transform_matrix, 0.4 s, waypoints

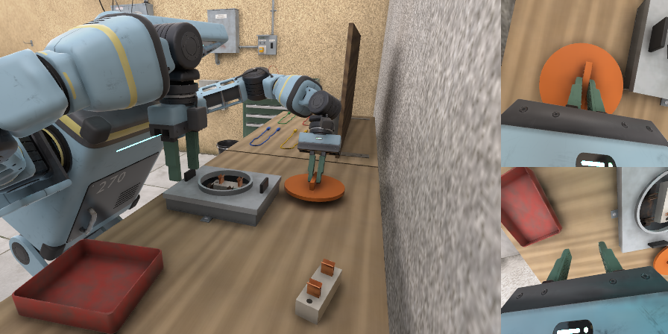R 407 -153 172, 0 0 -100, 0 100 0, 52. L 602 174 50, 1 -50 -87, -100 0 -1, 11. Base. Camera 702 -595 371, -33 88 -36, 94 35 0
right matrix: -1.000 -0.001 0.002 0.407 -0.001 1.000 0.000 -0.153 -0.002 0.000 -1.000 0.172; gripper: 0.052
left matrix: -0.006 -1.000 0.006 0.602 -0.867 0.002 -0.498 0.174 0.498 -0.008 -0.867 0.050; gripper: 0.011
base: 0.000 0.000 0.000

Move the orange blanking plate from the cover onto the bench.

right matrix: -1.000 0.000 0.001 0.407 0.000 1.000 0.000 -0.153 -0.001 0.000 -1.000 0.172
left matrix: -0.006 -1.000 0.006 0.602 -0.867 0.002 -0.499 0.174 0.499 -0.008 -0.867 0.050; gripper: 0.034
